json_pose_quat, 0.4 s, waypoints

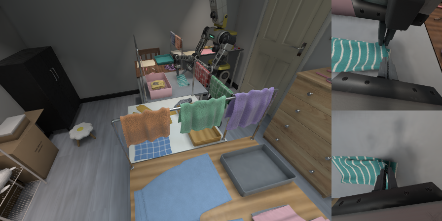R 450 -84 837, -7 11 -99, 13 -98 -12, 7. L 384 -93 836, 72 -7 -69, -15 -99 -5, 2. Base. Camera 883 1452 1583, -12 -76 -64, -98 21 -6
{"right": {"position": [0.450, -0.084, 0.837], "rotation": [0.058, -0.996, -0.066, 0.031], "gripper": 0.007}, "left": {"position": [0.384, -0.093, 0.836], "rotation": [0.007, 0.917, -0.078, 0.391], "gripper": 0.002}, "base": [0.000, 0.000, 0.000]}

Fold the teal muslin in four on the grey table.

{"right": {"position": [0.450, -0.070, 0.856], "rotation": [0.048, -0.997, -0.066, 0.019], "gripper": 0.005}, "left": {"position": [0.384, -0.075, 0.855], "rotation": [0.015, 0.913, -0.075, 0.401]}}
